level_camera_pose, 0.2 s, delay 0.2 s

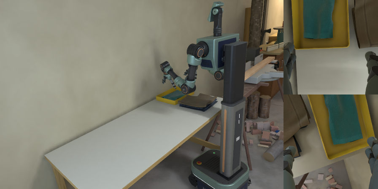R 449 652 2136, -39 92 -1, -51 -21 84, 126, tips 0 -75 146, 12 74 146, -12 74 146. L 206 659 1959, 16 91 37, 63 19 -75, 126, tips 0 75 146, 12 -74 146, -12 -74 146. Base. Camera 876, -4 35 94, 99 10 0
R612663784461592499449479584126t500500500i500500500m500500500 L551665740516591537563519425126t500500500i500500500m500500500 B500500500

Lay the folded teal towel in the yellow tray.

R620659780458591503452475584126 L552659734512591540563524426126
